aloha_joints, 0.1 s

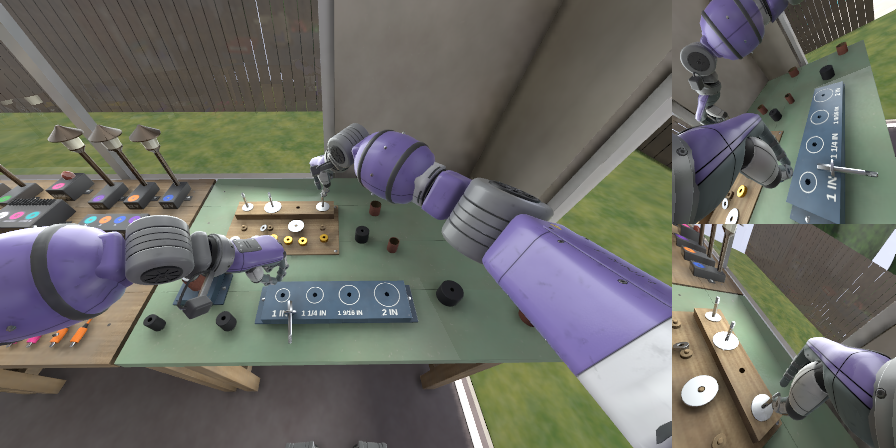R joints 92 7 -73 53 55 -50 17, 672 42 105, 5 3 -100, 86 50 6, 8, tips 15 30 124, 15 63 125, 6 44 74, -10 40 66. L joints 75 68 -75 134 54 -47 20, 379 126 105, 3 -4 -100, -64 77 -5, 0, tips 15 -42 123, 17 -53 124, 6 -44 65, -10 -42 58. Torso joints 463. Base. Head 0 48. Camera 150 0 529, 67 0 -74, 0 -100 0
[1.302, 1.188, -1.304, 2.335, 0.937, -0.814, 0.353, 0.00, 0.015, -0.042, 0.123, 0.017, -0.053, 0.124, 0.006, -0.044, 0.065, -0.010, -0.042, 0.058, 1.607, 0.129, -1.276, 0.926, 0.960, -0.871, 0.296, 0.09, 0.015, 0.030, 0.124, 0.015, 0.063, 0.125, 0.006, 0.044, 0.074, -0.010, 0.040, 0.066, 0.463, 0.000, 0.000, 0.000, -0.001, 0.837]

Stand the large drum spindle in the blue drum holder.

[1.302, 1.188, -1.304, 2.335, 0.937, -0.814, 0.353, 0.00, 0.015, -0.045, 0.122, 0.017, -0.050, 0.123, 0.006, -0.044, 0.065, -0.010, -0.041, 0.058, 1.607, 0.129, -1.276, 0.926, 0.960, -0.871, 0.296, 0.09, 0.015, 0.030, 0.125, 0.016, 0.063, 0.126, 0.006, 0.043, 0.074, -0.010, 0.040, 0.067, 0.463, 0.000, 0.000, 0.000, -0.001, 0.837]
